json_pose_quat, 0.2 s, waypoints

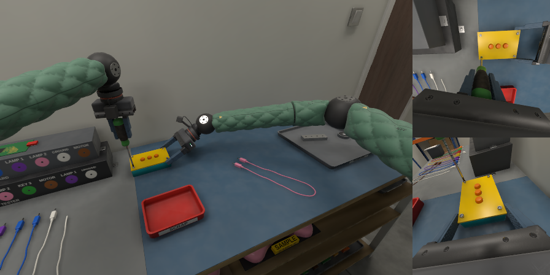R 912 24 32, 14 87 -47, 99 -16 0, 100. L 889 163 183, 0 0 -100, -42 -91 0, 29. Base. Camera 267 210 487, 74 -44 -51, -53 -85 -4
{"right": {"position": [0.912, 0.024, 0.032], "rotation": [0.336, -0.652, -0.556, -0.391], "gripper": 0.100}, "left": {"position": [0.889, 0.163, 0.183], "rotation": [0.002, 0.977, -0.213, -0.001], "gripper": 0.029}, "base": [0.000, 0.000, 0.000]}

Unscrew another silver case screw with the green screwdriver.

{"right": {"rotation": [0.336, -0.652, -0.556, -0.390], "gripper": 0.088}, "left": {"position": [0.888, 0.162, 0.182], "rotation": [0.002, 0.997, -0.079, -0.001], "gripper": 0.010}}
